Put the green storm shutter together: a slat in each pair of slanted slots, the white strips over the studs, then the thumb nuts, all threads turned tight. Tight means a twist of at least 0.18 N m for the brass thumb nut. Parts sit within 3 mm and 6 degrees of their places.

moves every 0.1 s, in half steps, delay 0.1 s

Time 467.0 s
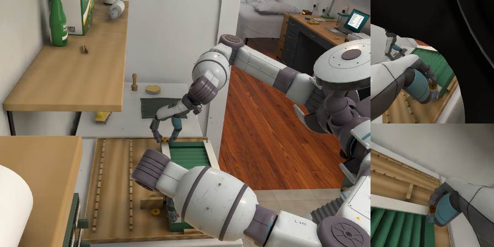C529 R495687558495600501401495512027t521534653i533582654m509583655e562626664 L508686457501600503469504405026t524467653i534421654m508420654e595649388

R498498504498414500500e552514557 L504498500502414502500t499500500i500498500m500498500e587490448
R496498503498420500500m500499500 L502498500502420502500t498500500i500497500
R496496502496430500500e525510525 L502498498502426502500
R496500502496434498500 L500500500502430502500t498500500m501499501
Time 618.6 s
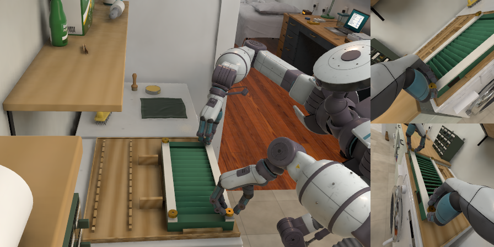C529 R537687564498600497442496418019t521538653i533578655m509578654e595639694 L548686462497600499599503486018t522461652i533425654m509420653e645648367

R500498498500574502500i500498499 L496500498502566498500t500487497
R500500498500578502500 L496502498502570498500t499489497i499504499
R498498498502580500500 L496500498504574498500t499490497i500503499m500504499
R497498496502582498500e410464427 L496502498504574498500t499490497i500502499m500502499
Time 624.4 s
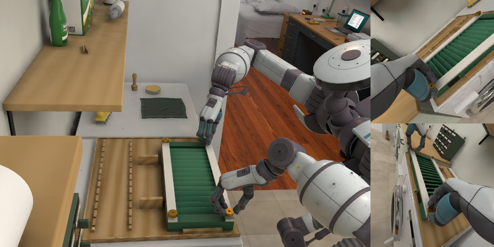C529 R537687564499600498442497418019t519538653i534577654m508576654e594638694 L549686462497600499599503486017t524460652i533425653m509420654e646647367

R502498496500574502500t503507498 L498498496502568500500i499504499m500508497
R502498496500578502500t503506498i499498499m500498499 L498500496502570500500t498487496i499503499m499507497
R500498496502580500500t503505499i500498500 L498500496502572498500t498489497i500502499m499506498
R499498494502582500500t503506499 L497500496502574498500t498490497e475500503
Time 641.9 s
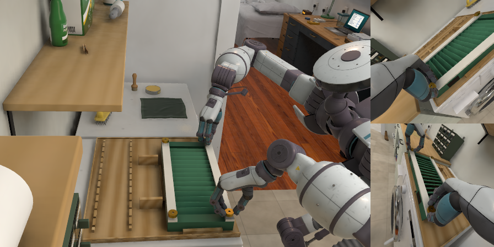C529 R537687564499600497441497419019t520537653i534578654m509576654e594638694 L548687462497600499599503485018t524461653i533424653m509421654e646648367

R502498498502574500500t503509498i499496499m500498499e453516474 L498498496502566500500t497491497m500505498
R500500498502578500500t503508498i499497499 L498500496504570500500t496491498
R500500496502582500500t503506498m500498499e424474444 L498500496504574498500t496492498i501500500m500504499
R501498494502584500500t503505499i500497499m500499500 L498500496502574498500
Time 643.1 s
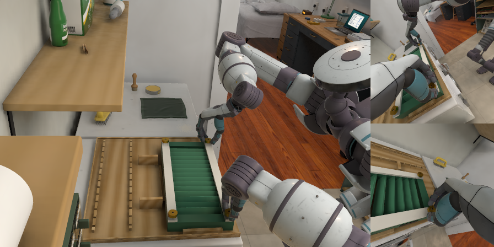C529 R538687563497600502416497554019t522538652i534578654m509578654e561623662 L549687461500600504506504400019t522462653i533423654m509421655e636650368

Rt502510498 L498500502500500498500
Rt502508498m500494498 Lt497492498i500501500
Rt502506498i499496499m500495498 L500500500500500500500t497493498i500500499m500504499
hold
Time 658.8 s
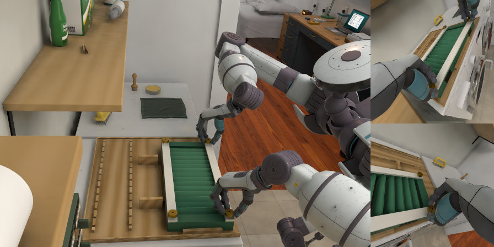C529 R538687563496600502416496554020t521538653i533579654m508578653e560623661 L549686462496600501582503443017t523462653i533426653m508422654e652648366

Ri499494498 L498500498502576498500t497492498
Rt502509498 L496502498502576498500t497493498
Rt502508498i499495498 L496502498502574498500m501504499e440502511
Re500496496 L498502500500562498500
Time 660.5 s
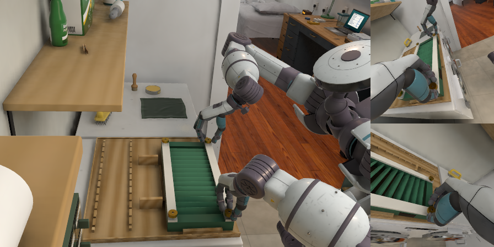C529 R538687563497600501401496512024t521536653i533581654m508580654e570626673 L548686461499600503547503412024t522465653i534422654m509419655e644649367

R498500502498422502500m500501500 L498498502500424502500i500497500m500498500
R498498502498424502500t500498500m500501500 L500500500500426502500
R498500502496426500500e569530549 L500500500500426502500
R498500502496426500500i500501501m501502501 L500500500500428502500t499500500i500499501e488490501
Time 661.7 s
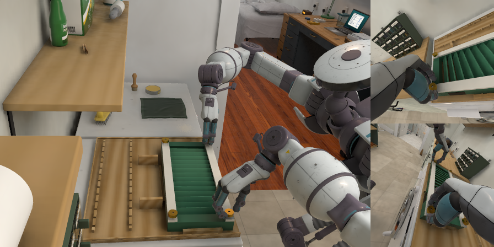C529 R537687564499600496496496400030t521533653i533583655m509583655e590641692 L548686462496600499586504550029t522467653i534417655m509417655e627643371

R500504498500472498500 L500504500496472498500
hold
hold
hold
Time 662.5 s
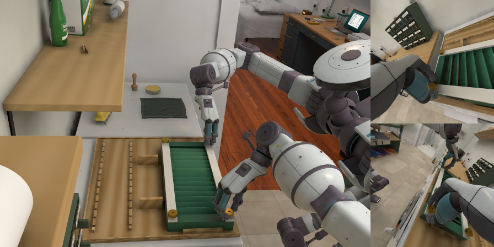C529 R537688564500600496512496401024t522535653i533580655m509581655e586641689 L548687462497600497577504564025t522465653i534419655m509419655e617641376

Rt500502500i500498499m500495500 L500500500500502500500t500496500i500505500m499500500
R500500500500504500500i500496499m500498500 L500500502500504500500t500497499i500501499m499502499
R500500500500518500500t501510497i499493498m499496498 L500500500500516500500t500489497i499504498m499506497
R500500502500530500500t502519495i499489497m499493497 L500500500500530500500t501483494i498507497m500510496
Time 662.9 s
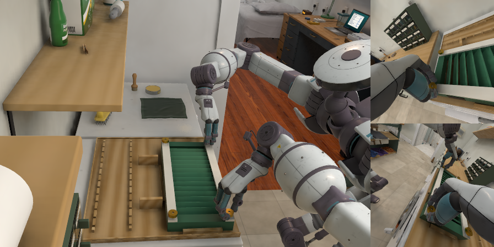C529 R537687564500600496509496400021t521536654i534578655m509578655e586641689 L548687462497600497579504561020t522462653i534423654m509420655e618642375

R502500500500536500500t501517495 L502498498500536500500t501484495
R502500500500538500500t502516495i498489496m500493497 L502498498500536502500t501483495i499507498m500509497
R502498500500538500500t503515496i498490497m500494497 L500498498502536502500t501481494i499509497m500510496
R500498500500536500500t504516495m500493497 L500498498502536500500t501479493i499510497m499511496
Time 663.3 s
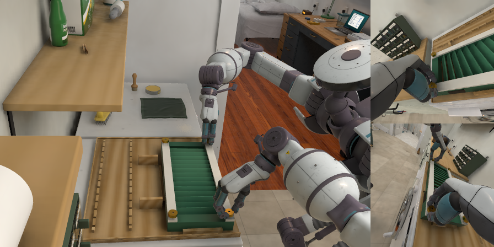C529 R537688564500600496481496402017t520539653i534577655m509577654e591641692 L548687462496600497592505539018t523461653i533424654m509422654e627644371

R500498498500536502500t504518495i498489497m500492497e517488508 L500498498502536500500
R502498498500538502500t503517495m500493497 L500498498502536500500t500478493e552502488
R502498500500538500500t503516496i498490497m500495498 L500498496502536500500
R500500500500536500500t503517495m499494497 L500498498502538500500
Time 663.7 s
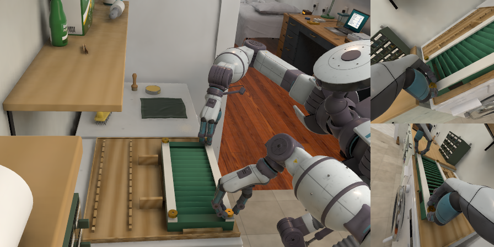C529 R537687564498600497455496411018t520538653i535576655m509577654e594639694 L548687462496600499599504513016t523460653i534425654m508422654e638645368

R502500498500536500500t504519494i497489496m499493497 L498498498502538502500
R502498498500538502500t504517495m500494497 L498498498502536502500
R500498498500538502500t504514496i498491497m500495498 L498498498500536500500
R500498498502536500500t504517495i498489496m500494497 L498498498500536500500t498479493
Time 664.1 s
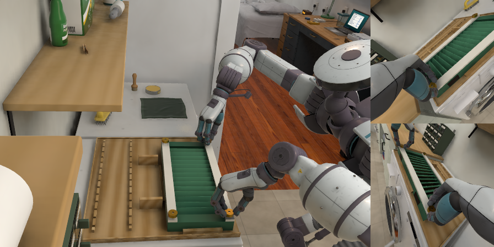C529 R537688564497600497432496427018t521539653i534576655m509577654e595638694 L548687461496600500599504485016t524460653i534425654m508422654e647647366

R500498498502536500500t504520494i498488496m500492497 L498498498502536500500
R500498498500538500500t504521494i498487496 L498498498502536500500
R502498498500538500500t504522493e478482485 L498498498502536500500
R502498498502536500500 L498500498502536500500
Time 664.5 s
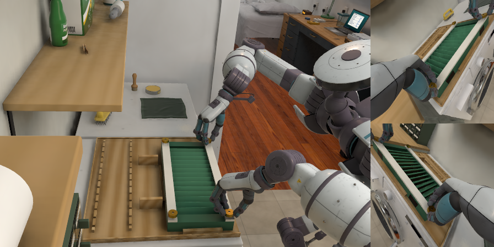C529 R537688564497600498414496449017t521539653i534576655m509577654e591637692 L548687461496600501591504459016t524460653i534425654m508423654e652648366

R500498498502536500500t505521494 L498500500500536500500t497479493m501510496
R500498498502536500500t505520494 L498498500500536500500
R498498498502538500500 L498500500502538498500
R498498496502538498500e458472465 L498500500502538498500e492494503
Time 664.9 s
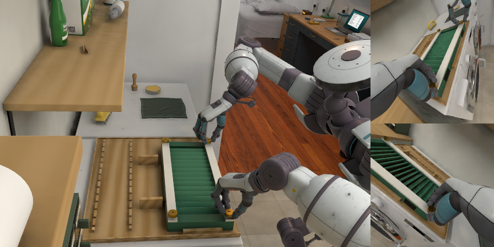C529 R537688564496600499403496474017t521539653i535576655m509577654e585633687 L548687461496600502577504436016t523460653i534425654m509422654e653649366

R498498496502536498500t505519494i497488496m499493497 L498500500500536500500
R498498498502536500500i497489496 L498500500500536500500
R500500498502538500500 L498500500500538498500t496479493i498508498
R502500498502536500500 L500500500500536498500
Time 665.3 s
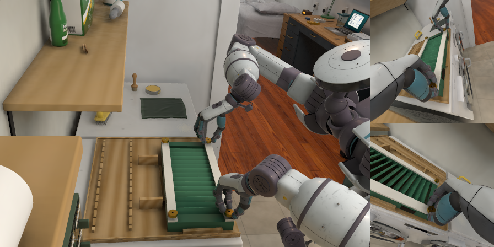C529 R537688563496600500400496502017t520538653i534576655m508576654e577629680 L548687461497600503557504418016t525460653i534425654m509423654e650648366

R502498498502526500500e470482466 L500500502500526500500
R500498498502518500500 L500500502500518500500t494479492m500509496
R500498498502514500500t506520494i498488496 L500500502500514498500
R500498498502512498500 L500500502500514498500t494480493i498508497
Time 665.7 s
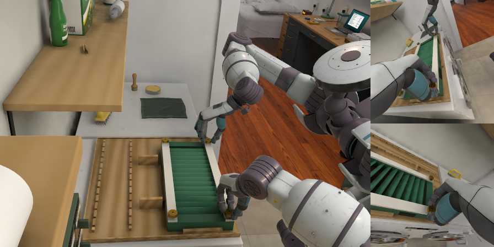C529 R538688563496600501402496520017t520539653i534576655m508576654e571626674 L548687461498600504541504409016t524460653i534424654m509423654e646649366

R500498498500512498500 L500500502500514500500
R500498498500512500500 L500500500500512500500
R500498498500512500500 L500500500500512500500t494479492
R500500498502512498500 L500500502500512500500
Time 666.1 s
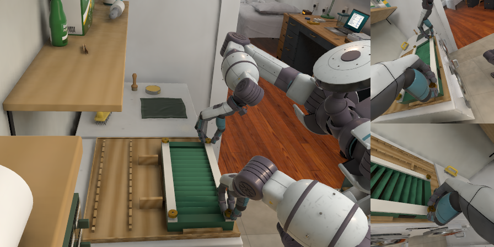C529 R538688563496600501404496529017t520539653i534576655m508576654e568625671 L548687461498600504533504406017t524461653i533424654m509423654e644649367

R500498498502512498500e486486480 L500500502500514500500
R500498498500512498500 L500500500500514498500
R500500498500512500500 L500500500500514498500
R500498500502514500500 L500500502500512500500t493479492
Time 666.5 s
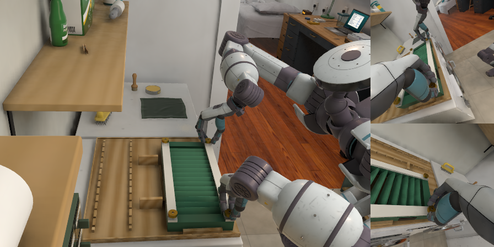C529 R538688563496600501408496538017t520539653i534576655m508576654e566623668 L548687461499600504524504403017t524461652i533424654m509422654e642649367

R500498498502514498500 L500500502500512500500
R500500498500512498500 L500500500500514500500
R500500498500512500500 L500500502500514500500e488494503
R500498500500512500500 L500500502500514500500
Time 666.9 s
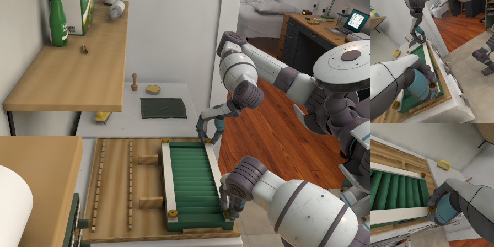C529 R538688563496600502412496547017t520539653i534576655m508577654e563623664 L548687461499600505515505401017t524461652i533424654m509422654e639649368

R500500498500512498500t508520494i497487496 L500500502500514500500t492479492
R500500498500512498500 L500500502500512500500
L500500502500508498500
hold
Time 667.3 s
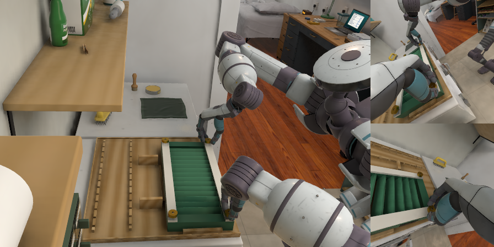C529 R538688563496600502416496554017t520539653i534576655m508577654e561623662 L548687461499600505507505400017t524461652i533424654m509422654e637649368

hold
Rt506515496i498490497m500494498 L500500500498500500500t495484495i499506498m500507497
Rt502505499i499497499m500498499 L500500500498498500500t498494498i500502499m500503499
Rt500499500i500501500m500501500 L500500502500498500500t500501500i500499500m500501500
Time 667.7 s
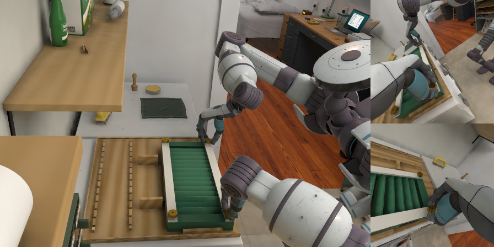C529 R538688563496600502416496554017t520539653i534576655m508577654e561623661 L548687461500600504507504400017t524461652i533425654m509422654e637649368

R500498500500496500500 L500500500500496500500m500499500
R500498500502486500500t500499500i500501500m500501500e510496513 L500498500500488500500t499500500i500499500
R502496500500474500500 L500496500500474500500t499500500i500499500m500499500
R502496500500456500500t501498500i500503500m500503500 L500498500500456502500t499502500i500496500m500497500
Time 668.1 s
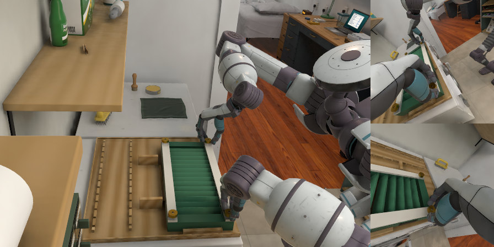C529 R537687563496600503412496548022t520536653i534578655m508579655e562622663 L548687461500600504515504401021t524463653i533423654m509420654e638649368

R502498502500442500500t501495500i499507500m500506500e554522567 L500498502500444502500t499503499
R500500504498436498500t501496500i499505500 L502498502500438502500i500497500
R498500504498438498500t501498500i500503499m501503500 L502498502500438502500t500501500
R498502502498450500500i500500499m501499500e556526555 L500502502502450502500t499501501i500498501
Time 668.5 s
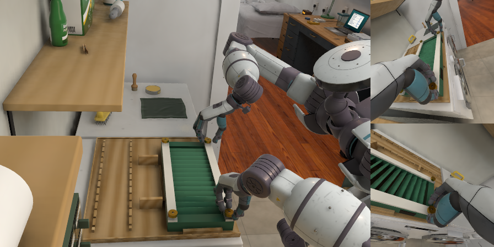C529 R537687563497600501400497507031t520533653i533584655m508585655e572626675 L548686461498600503554504416027t523466652i533419654m509418654e647648366

R500504500498464500500 L500504500502466500500m500499500
R500504500498480500500m500499500 L500504498500482500500t498501501
Li500499500
hold
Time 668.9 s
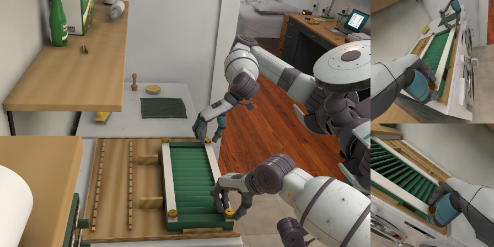C529 R537687563497600500401497484030t521533653i534584654m509583655e580631683 L548687461497600503571504430029t522467653i533418655m509417654e651649366

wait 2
Rt500502500i500499500m500498500 Lt500497500i500502500m500502500
Rt500505500i500495500m500495500 L502500498500502500500t500494500i500505500m500505500
Ri500492500m500495500
R500500500500502500500t500505500i500495500m500495500 L500500500500502500500t500495500i500505500m500505500
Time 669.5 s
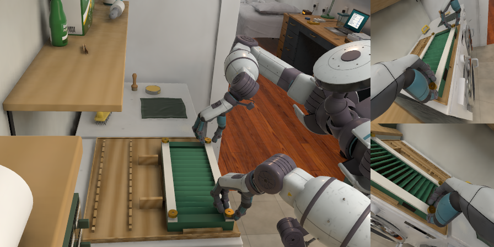C529 R537688563497600500401497484027t521534653i534582654m509581655e581631684 L548687461497600503571504429026t522465654i533419655m509419654e652649366

Rt500499500i500495500m500495500 Lt500500499i500505500m500500499
R498500500500504500500t501504499i500498499m500498499 L500500500500504500500t500495499i500502500m500502499
R498500500500516500500t502513496i499494498m500495497 L500500500500518500500t501486496i499505498m500506497
R500500498500530500500t502519494i499493497m499493496 L500500498500530500500t502481495i499506497m499509497e486492502
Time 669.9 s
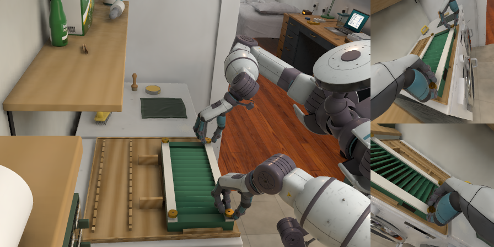C529 R537687563497600500401497486021t521536653i534577655m509577655e580631683 L548687461497600503569504428021t522463653i534423655m509420654e652649366

R500498498502538500500t502518495 L498500498500536500500t501482495
R500498500502538500500t503519495i498492498m499491497e459474455 L498500500500538500500i499506498
R498498498502538500500t505521494i498491497m500490496 L498500500500538500500t498482494i499508498m500509497
R498498498502538500500t507523493i498490497m500489496 L500500500500538500500t497479493i499509497m500510496
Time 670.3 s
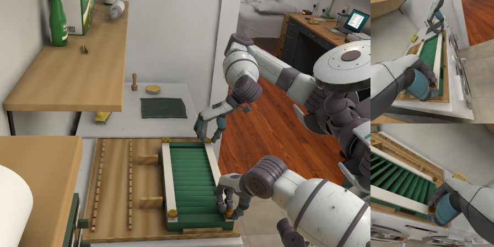C529 R537688563497600501401497511017t518539652i534576654m508577654e573627676 L548687461497600504549504413017t525460653i534423654m508422654e648648366

R498498500502538500500 L500500502500538498500t497477492i498511497m500511496
R498498500500540500500e465480455 L500500502500540498500t496478492
R498498500500540500500t508523493 L498500502500540500500
R498498500502536500500 L500500502500536500500t495478492
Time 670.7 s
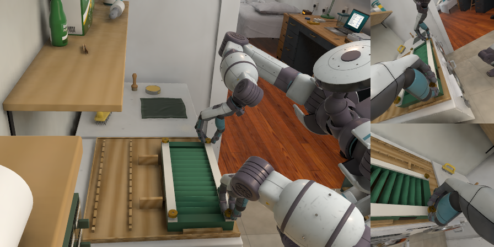C529 R537688563497600501408497538017t517539652i534575654m509578654e565624667 L548687461499600504523505403016t526459653i533424654m508422654e641649367

R498500500502522500500 L500500502500522498500
Rt510523493m499488495 Lt493479492m501509496
R502498502 L502500500498502500500t492480492
hold
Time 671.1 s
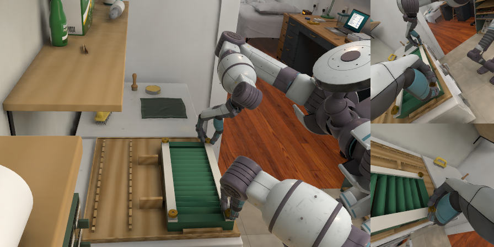C529 R537688563497600502415496553016t519539653i534574654m509578655e561622661 L548687461500600505506505400015t527459653i533423654m508423654e636649368

R500500500 L500500500500500500500t491480493
hold
Lt490480493
hold
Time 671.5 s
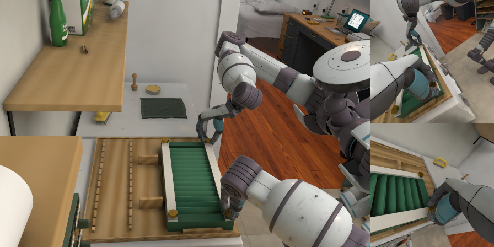C529 R537687563497600503415496553016t521540653i534574654m508578655e561622661 L548687461499600505507505400016t527459653i533423654m508423654e637649368

hold
R502500502500500502500t504516495i498494498m500490496 Lt495485495i499508497m501507497
R504498502t501506499i499498500m500497499 Lt498495498i500503499m500502499
R504498502500500500500t500499500i500501500m500501500 Lt501500500i499500500m499500500
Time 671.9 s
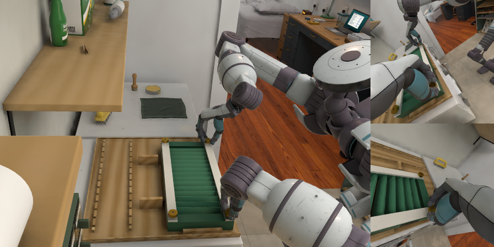C529 R537687563496600502415496553017t521539653i534574654m509578655e561622661 L548687461499600505507505400016t526459653i534423654m508423654e637649368

R504498502500496500500 Lt500501500i499500500m500499500
R504498502500486500500t500499500 Li499499500
R503496504500474500500t500499500i500500499m500500499 Lt499501500m501499500
R504496502500458500500t500497500i500502500m500503500 Lt499503500i500497500m500497500
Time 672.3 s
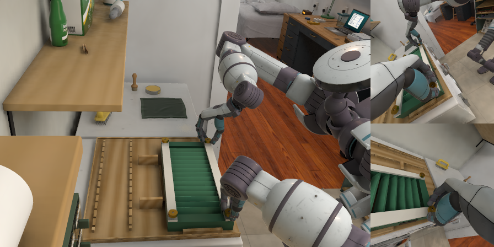C529 R537687563496600502411496546021t521537653i535577654m509580655e562623663 L548687461500600505507505400020t527461653i533421655m508421654e637649368

R502498502500444500500t500495500i499505500m500505500e554520567 Lt497508500i500493500m500493500
R500500502498436500500i499506500m500504500 Lt496511500i501490500m501489500
R498498502498450500500m500501500 Lt496508500i500493500m501493500
R498500502498476500500i500502500 Li500498500m501498500
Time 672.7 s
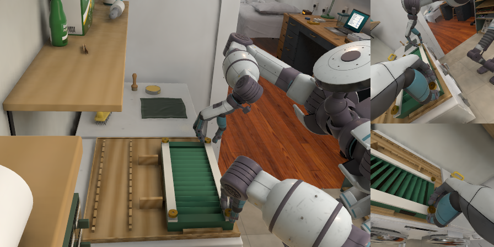C529 R537687563496600501400496508030t521533653i534582654m509585655e572627675 L548687461499600505506505400037t524470653i533413655m508412654e637649368

R498500498
Lt499500500
hold
hold
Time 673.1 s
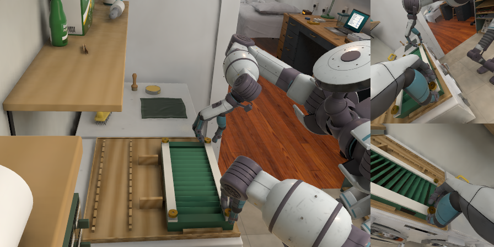C529 R537687563496600500400496502031t521533653i534584654m509584655e575629679 L548687461500600505506505400039t522472653i533412655m509412654e636649368

hold
L500498502
hold
hold
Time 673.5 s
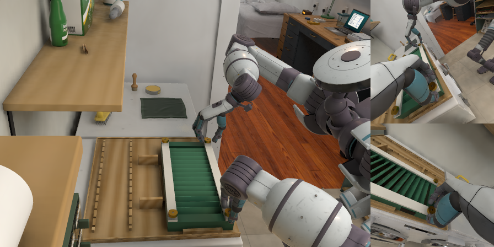C529 R537687563496600500400496502031t521533653i534584654m509584655e575629679 L548687461499600504506505400039t522472653i533413655m509412654e636649368

hold
R500502500t500503500i500498500m501496499
R500504500t500507500i500494500m501494499
R500504500502502500500t500510500i500491500
Rt500504500i500496500m500495500
R500500500500502500500t500498500i499496500m500501500
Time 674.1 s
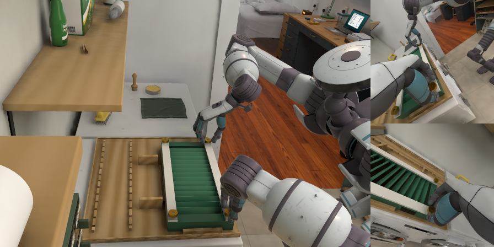C529 R537687563496600501400496502021t521537653i534578654m510579654e575629679 L548687461499600504506504400039t522472653i533413655m509412654e636649368

R500502500500504500500t501505498i499499499m499498499
R502502500500516500500t502515495i499494498m499494497e486486486
R504500500500528500500t502523493i499491497m499490496
R502500500500534500500t502517495i499493498m500492497
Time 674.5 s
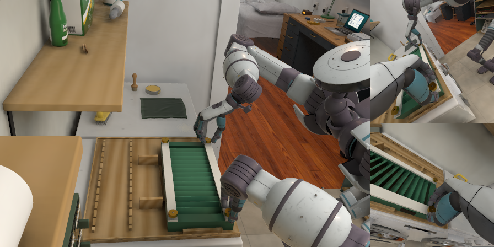C529 R537687563496600501400496508019t521538653i534577654m509579654e573628677 L548687461499600504506504400039t522472653i533413655m509412654e636649368

R500500500500536500500t503517496i498492498m500491497
R500500500502536500500t504519494i498491497m499490496e463480455
R500500500502534500500t506522493i498490497m499488495
R500500500502526500500t507523493m499487495
